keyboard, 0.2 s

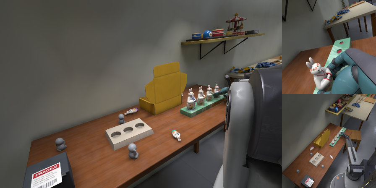R 480 362 902, -50 50 71, 84 7 54, 37, tips 15 16 122, 23 68 123, 6 68 123, -8 29 64, -17 31 56. Base. Camera 415, -3 33 94, 99 10 0

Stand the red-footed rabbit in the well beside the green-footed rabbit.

> z2 thumb 0 -5 0 index 0 3 0 middle 0 3 0 little -1 0 0
